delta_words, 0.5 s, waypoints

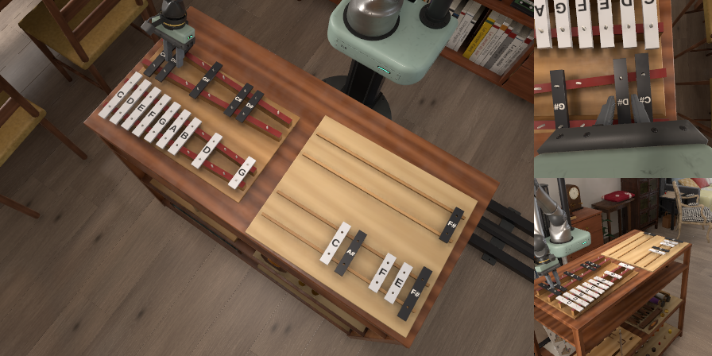R -291 1029 726, -18 94 -28, -83 1 56, 29. Base. Camera 1942, -2 94 33, 100 2 0

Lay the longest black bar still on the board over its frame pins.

R right 11 up 29 near 11 open 1 B500500500
